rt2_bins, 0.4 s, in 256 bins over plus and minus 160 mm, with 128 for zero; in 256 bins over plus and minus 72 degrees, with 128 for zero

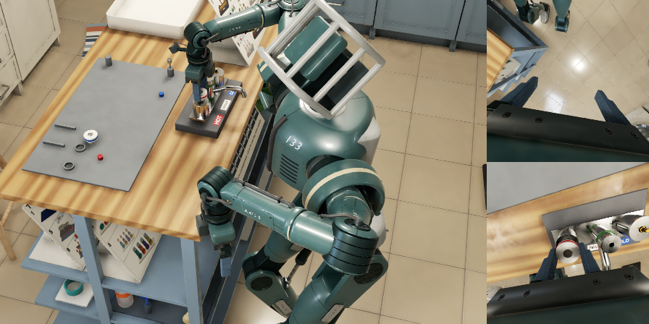R 243 -459 127, 0 0 -100, -53 -85 0, 41. L 343 236 257, 0 0 -100, 0 100 0, 110. Base. Camera 529 1164 1485, -18 -68 -71, -97 25 0

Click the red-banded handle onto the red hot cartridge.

0 128 128 117 128 128 128 183 128 128 128 128 128 128 0 128 128 128
